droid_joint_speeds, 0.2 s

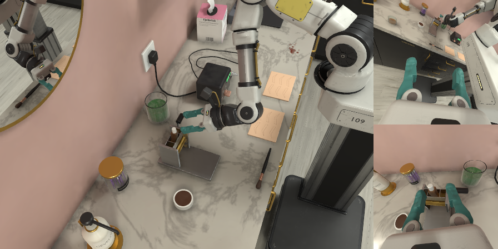R joints 108 71 40 134 2 -82 137, 233 -548 172, 22 -90 -39, -97 -25 4, 40. L joints 21 30 5 118 -128 -81 -133, 368 106 315, -19 -89 -41, -96 7 29, 72. Torso joints 878. Camera 776 -272 938, -55 -28 -79, -39 92 -6

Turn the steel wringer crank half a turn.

[0.52, -0.71, -0.06, 0.00, -0.38, 1.48, 0.13, 1.00, 0.00, 0.01, 0.00, 0.00, 0.00, 0.01, 0.00, 0.00, 0.002]
